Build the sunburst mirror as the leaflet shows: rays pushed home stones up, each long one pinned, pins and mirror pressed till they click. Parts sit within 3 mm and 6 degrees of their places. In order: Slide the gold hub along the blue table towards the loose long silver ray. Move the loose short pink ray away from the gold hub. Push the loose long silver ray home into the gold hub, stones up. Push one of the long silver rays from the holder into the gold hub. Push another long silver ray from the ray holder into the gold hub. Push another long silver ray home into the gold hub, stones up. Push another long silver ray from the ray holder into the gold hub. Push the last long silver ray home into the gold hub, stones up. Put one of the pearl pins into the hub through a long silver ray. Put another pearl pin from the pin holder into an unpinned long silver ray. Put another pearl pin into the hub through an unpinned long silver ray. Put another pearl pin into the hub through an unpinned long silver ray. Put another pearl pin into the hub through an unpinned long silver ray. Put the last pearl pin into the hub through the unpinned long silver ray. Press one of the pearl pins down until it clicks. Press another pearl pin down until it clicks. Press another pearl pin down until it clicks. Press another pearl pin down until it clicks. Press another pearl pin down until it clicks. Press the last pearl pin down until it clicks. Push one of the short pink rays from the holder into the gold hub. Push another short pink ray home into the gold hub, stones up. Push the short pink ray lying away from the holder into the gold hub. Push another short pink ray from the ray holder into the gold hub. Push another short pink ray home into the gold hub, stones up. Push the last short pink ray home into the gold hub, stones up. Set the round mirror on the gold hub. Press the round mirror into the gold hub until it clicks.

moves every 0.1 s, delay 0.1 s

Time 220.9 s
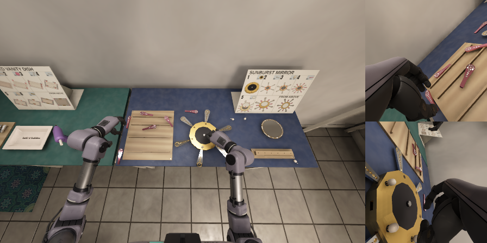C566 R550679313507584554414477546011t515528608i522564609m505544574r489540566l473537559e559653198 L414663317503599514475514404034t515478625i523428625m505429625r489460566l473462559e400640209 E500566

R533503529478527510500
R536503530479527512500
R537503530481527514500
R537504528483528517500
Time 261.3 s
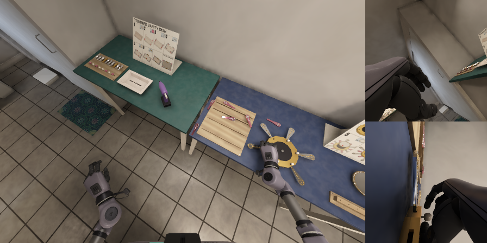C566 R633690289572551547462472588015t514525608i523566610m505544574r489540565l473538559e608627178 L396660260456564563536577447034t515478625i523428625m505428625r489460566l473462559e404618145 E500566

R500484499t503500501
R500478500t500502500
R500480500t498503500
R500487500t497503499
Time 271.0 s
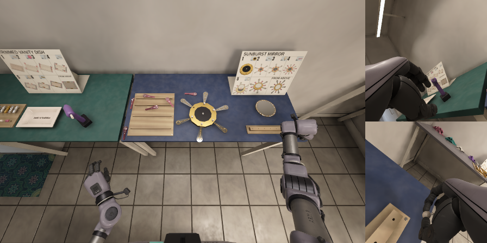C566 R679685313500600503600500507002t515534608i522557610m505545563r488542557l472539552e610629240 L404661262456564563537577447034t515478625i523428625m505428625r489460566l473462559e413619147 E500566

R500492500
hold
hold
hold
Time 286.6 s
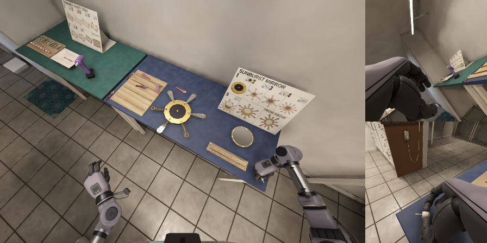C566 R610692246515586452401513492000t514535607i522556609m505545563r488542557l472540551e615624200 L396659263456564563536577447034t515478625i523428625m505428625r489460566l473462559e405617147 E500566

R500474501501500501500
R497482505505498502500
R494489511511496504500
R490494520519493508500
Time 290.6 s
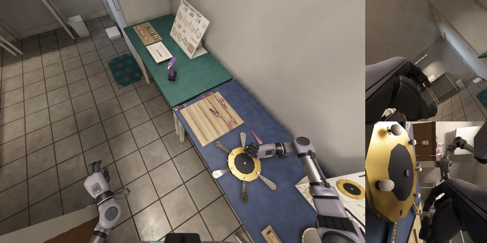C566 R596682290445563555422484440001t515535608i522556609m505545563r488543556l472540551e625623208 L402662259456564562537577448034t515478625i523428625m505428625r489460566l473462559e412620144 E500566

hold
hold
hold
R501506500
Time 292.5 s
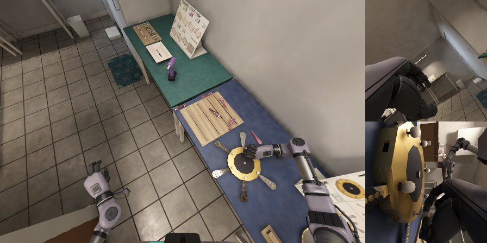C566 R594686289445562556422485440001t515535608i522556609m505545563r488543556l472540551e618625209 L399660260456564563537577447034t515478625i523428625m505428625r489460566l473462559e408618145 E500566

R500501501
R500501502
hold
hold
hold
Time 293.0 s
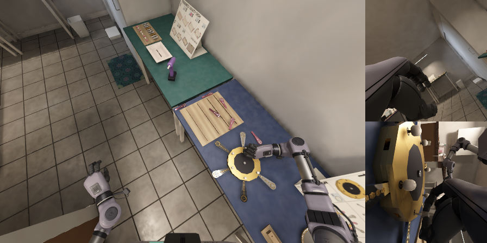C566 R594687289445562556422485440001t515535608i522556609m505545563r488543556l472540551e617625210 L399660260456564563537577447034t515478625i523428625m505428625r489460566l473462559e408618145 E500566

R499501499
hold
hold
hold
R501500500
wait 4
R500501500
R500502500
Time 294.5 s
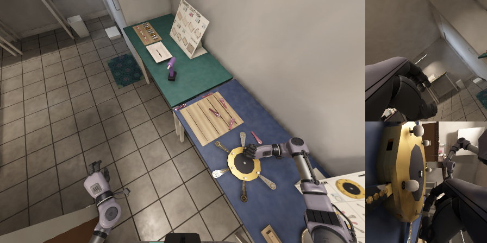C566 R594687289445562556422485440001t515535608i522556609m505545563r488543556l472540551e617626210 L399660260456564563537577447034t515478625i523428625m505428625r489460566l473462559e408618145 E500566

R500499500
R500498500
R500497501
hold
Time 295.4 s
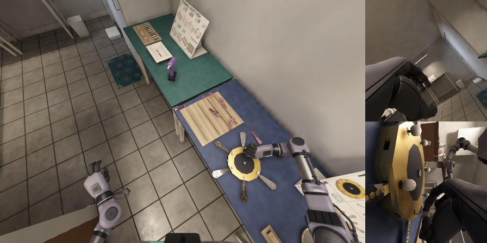C566 R594687289445562556422485440001t515535608i522556609m505545563r488543556l472540551e617625210 L399660260456564563537577447034t515478625i523428625m505428625r489460566l473462559e408618145 E500566

hold
hold
hold
R501500499
hold
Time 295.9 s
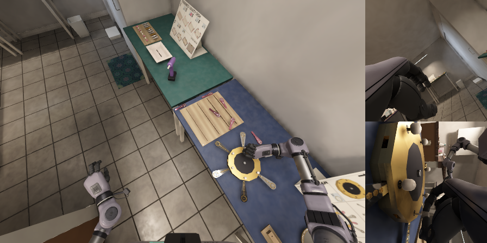C566 R593687289445562556422485440001t515535608i522556609m505545563r488543556l472540551e617626210 L399660260456564563537577447034t515478625i523428625m505428625r489460566l473462559e408618145 E500566

hold
hold
R499500501
hold
hold
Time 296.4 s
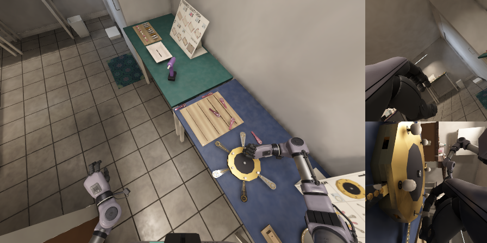C566 R593687289445562556422485440001t515535608i522556609m505545563r488543556l472540551e617626210 L399660260456564563537577447034t515478625i523428625m505428625r489460566l473462559e408618145 E500566

hold
R500501500
R500502500
R500502500
R501502500
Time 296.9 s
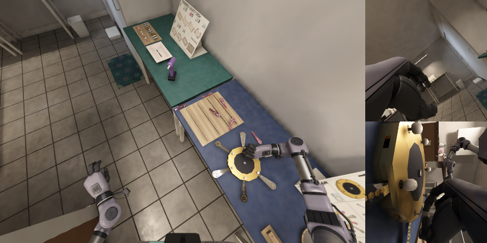C566 R593687289445562556422485440001t515535608i522556609m505545563r488543556l472540551e617626210 L399660260456564563537577447034t515478625i523428625m505428625r489460566l473462559e408618145 E500566

R501502500
hold
hold
R500500500
R500499500
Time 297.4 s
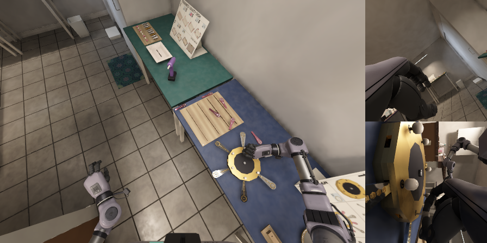C566 R593687290445562556422485440001t515535608i522556609m505545563r488543556l472540551e616626210 L399660260456564563537577447034t515478625i523428625m505428625r489460566l473462559e408618145 E500566

R500498499
R500497499
hold
hold
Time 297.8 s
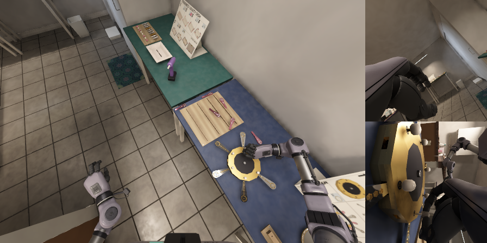C566 R593687289445562556422485440001t515535608i522556609m505545563r488543556l472540551e617626210 L399660260456564563537577447034t515478625i523428625m505428625r489460566l473462559e408618145 E500566

hold
R502501500
R503501499
hold
R501500499
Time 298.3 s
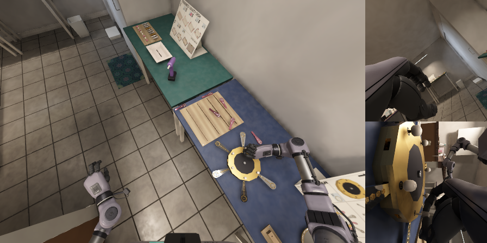C566 R594687289445562556422485440001t515535608i522556609m505545563r488543556l472540551e617625210 L399660260456564563537577447034t515478625i523428625m505428625r489460566l473462559e408618145 E500566

hold
hold
hold
R500500499
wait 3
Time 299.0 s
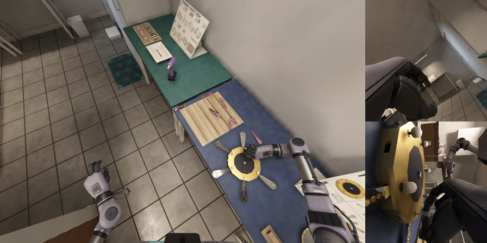C566 R594687289445562556422485440001t515535608i522556609m505545563r488543556l472540551e617625209 L399660260456564563537577447034t515478625i523428625m505428625r489460566l473462559e408618145 E500566

R500501500
R500503500
R500503501
R500502501
R500502500
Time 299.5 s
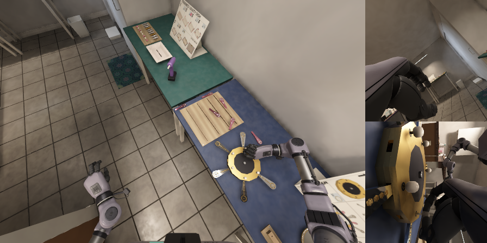C566 R594687289445562556422485440001t515535608i522556609m505545563r488543556l472540551e617626210 L399660260456564563537577447034t515478625i523428625m505428625r489460566l473462559e408618145 E500566

hold
hold
R501501500
R501499500
R501498501
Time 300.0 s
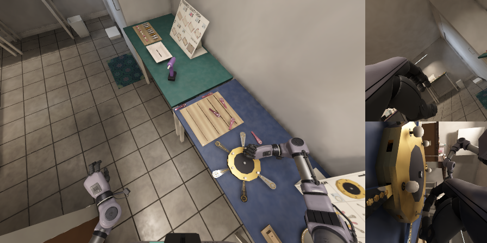C566 R594687289445562556422485440001t515535608i522556609m505545563r488543556l472540551e617626210 L399660260456564563537577447034t515478625i523428625m505428625r489460566l473462559e408618145 E500566

R501497501
hold
hold
hold
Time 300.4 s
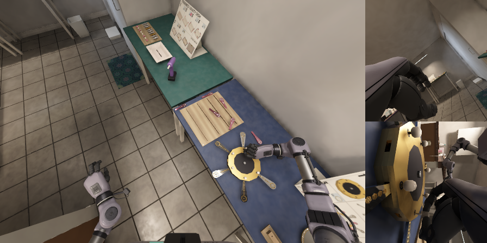C566 R595687289445562556422485440001t515535608i522556609m505545563r488543556l472540551e617625210 L399660260456564563537577447034t515478625i523428625m505428625r489460566l473462559e408618145 E500566

R498500500
R497500501
R496500501
R496500501
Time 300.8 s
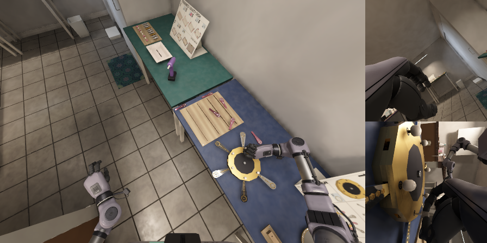C566 R594687289445562556422485440001t515535608i522556609m505545563r488543556l472540551e617625210 L399660260456564563537577447034t515478625i523428625m505428625r489460566l473462559e408618145 E500566

R497500500
hold
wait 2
R500500501
hold
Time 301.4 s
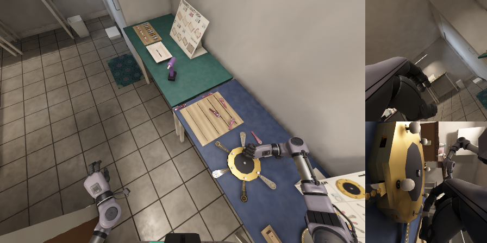C566 R593687289445562556422485440001t515535608i522556609m505545563r488543556l472540551e617626210 L399660260456564563537577447034t515478625i523428625m505428625r489460566l473462559e408618145 E500566

hold
hold
R499501500
hold
hold
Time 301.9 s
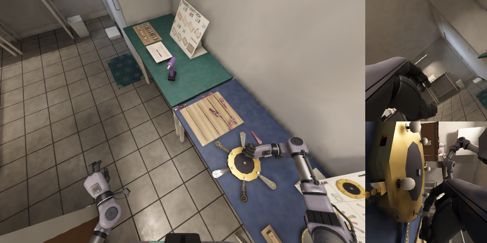C566 R593687290445562556422485440001t515535608i522556609m505545563r488543556l472540551e617626210 L399660260456564563537577447034t515478625i523428625m505428625r489460566l473462559e408618145 E500566

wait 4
R501501499
R501502499
R500503500
R500503500
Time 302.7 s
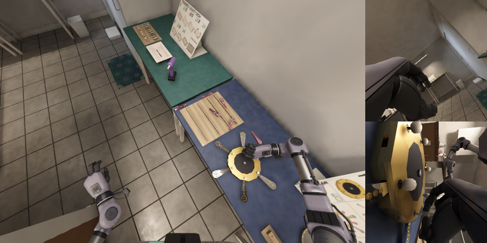C566 R593687289445562556422485440001t515535608i522556609m505545563r488543556l472540551e616626210 L399660260456564563537577447034t515478625i523428625m505428625r489460566l473462559e408618145 E500566

hold
hold
hold
R501500500499500501500t506520489i499481486
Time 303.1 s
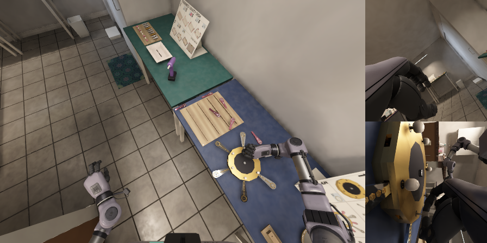C566 R593688290445562556422485440001t515535608i522556609m505545563r488543556l472540551e616627210 L399660260456564563537577447034t515478625i523428625m505428625r489460566l473462559e408618145 E500566

R502500499498500501500t506521488i499480485
R503501499498500502500i498479484
R503501499497500502500
R503501499497500502500
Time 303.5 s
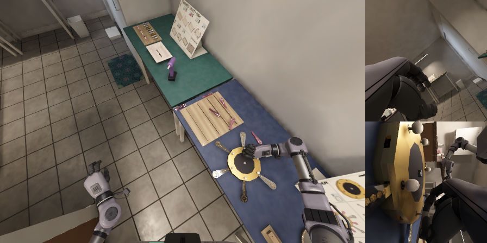C566 R593688289444562554422482440000t515535608i522556609m505545563r488543556l472540551e616627211 L399660260456564563537577447034t515478625i523428625m505428625r489460566l473462559e408618145 E500566

R503501499498500502500
R503502498
R502503499499500501500
R501504499498500501500
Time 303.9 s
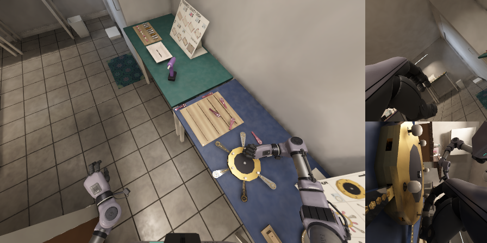C566 R594688289442562553423478441000t515535608i522556609m505545563r488543556l472540551e615627213 L399660260456564563537577447034t515478625i523428625m505428625r489460566l473462559e408618145 E500566

R500505499498500501500
R501505499498500501500
R501505499498500501500
hold
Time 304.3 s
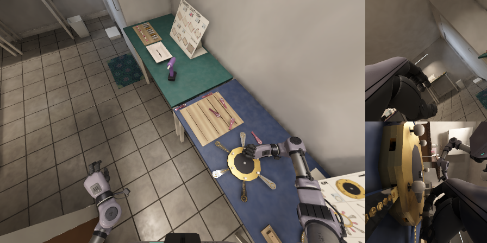C566 R593690289440562551423474441000t514535608i522556609m505545563r488543556l472540551e614628215 L399660260456564563537577447034t515478625i523428625m505428625r489460566l473462559e408618145 E500566

hold
R500502499
R500501500t506516491i499483488
R500500500t502506498i499494497
Rt500499500i500500501
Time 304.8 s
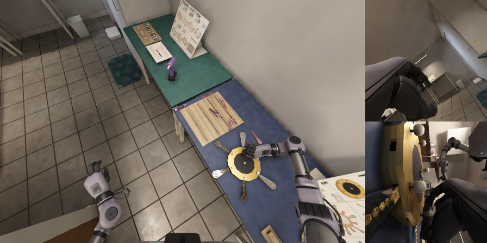C566 R593690289440562550423474442000t514535608i522556609m505545563r488543556l472540551e613629215 L399660260456564563537577447034t515478625i523428625m505428625r489460566l473462559e408618145 E500566

Ri500501500
Rt500499500
Ri500501499
Rt500497500i500503500
Rt501493500i501508500m500499503r500499503l500499502
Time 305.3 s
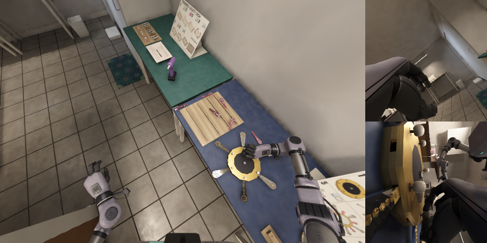C566 R594690289440562550423474442003t513533608i522558610m505545563r488543556l472540551e613629215 L399660260456564563537577447034t515478625i523428625m505428625r489460566l473462559e408618145 E500566

Rt502492500i501508499m500500506r500497506l500499504
Rt502496501i501505500m500500506r500497507l500499504
Ri500501500m500500506r500499506l500499505
Rt500501500m500499505r500500504
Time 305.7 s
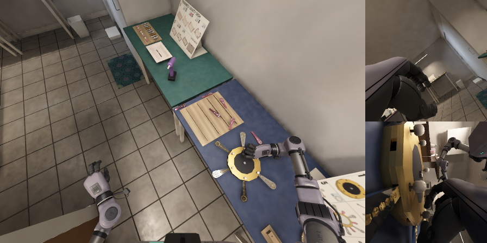C566 R593690289440562550423474442014t515526608i523566609m505544568r489540561l472539555e613629215 L399660260456564563537577447034t515478625i523428625m505428625r489460566l473462559e408618145 E500566

Rt500501500r500500503l500499503
R500496500m500500502l500499502
R500490500
R500483500m500500501
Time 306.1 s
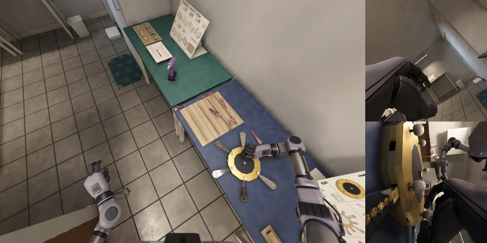C566 R593689289440562550423474442012t515527608i523566609m505543573r489540566l473538559e614628215 L399660260456564563537577447034t515478625i523428625m505428625r489460566l473462559e408618145 E500566

R500478500
R500481499
R500487500
R500493500
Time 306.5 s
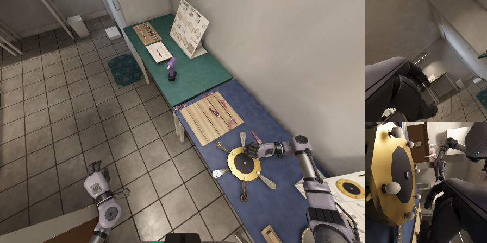C566 R593681289440563550423474442012t515527609i523566609m505543574r489540566l473538559e618624211 L399660260456564563537577447034t515478625i523428625m505428625r489460566l473462559e408618145 E500566

hold
hold
hold
Rt504502501i500503502m500500501
Rt524514503i501517509m500499515r500499507l500500501
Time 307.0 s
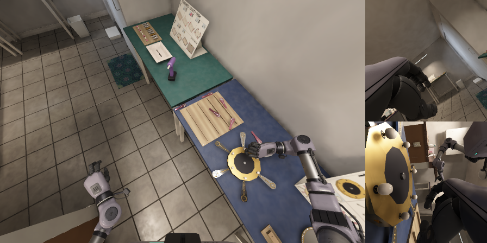C566 R593680289440562550423474442012t515527609i523566609m505543574r489540566l473538559e619623211 L399660260456564563537577447034t515478625i523428625m505428625r489460566l473462559e408618145 E500566

Rt542532496i505551505m500529545r500508533l501499514
Rt543549481i506562493m500581544r497550553l496522540
Rt522557468i506554479m500601513r492594531l487565537
Rt497546470m500575485r491594495l483581510
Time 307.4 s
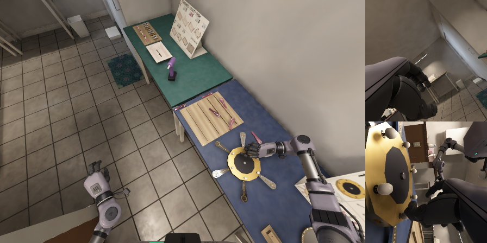C566 R593680289440562550423474442022t559556606i527615617m505573622r489550603l473538579e619623211 L399660260456564563537577447034t515478625i523428625m505428625r489460566l473462559e408618145 E500566

Rt489526482i501511489l488557488
Rt493507496i500499501m500507495
Rt498493506i497477519m500479513r501495504l499503497
Rt493479511i494445530m500432515r504456521l504484510
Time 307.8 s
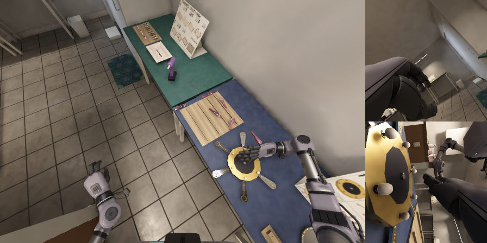C566 R593680289440562550423474442029t559601576i530642599m505648608r480643599l457617590e619623211 L399660260456564563537577447034t515478625i523428625m505428625r489460566l473462559e408618145 E500566

Rt482466510i492422522m500404482r508412504l513441509
Rt470457501i493428505m500425454r507412465l515426482
Rt473465495i496458497m500467458r504446450l511444461
Rt482479495i498482496
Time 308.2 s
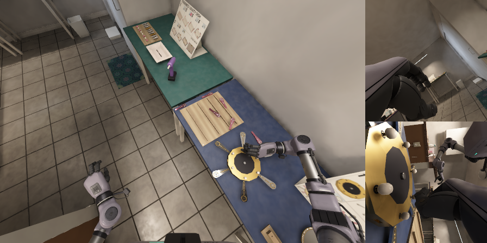C566 R593680289440562550423474442000t541568588i522564628m505550597r488555604l469559598e619623211 L399660260456564563537577447034t515478625i523428625m505428625r489460566l473462559e408618145 E500566

Rt490490497i500497499m500498493
Rt496498497i500497499m500500495r500500494l500499494
R498499503499502500500t499499499l500500495
R495499509496506499500t498499497
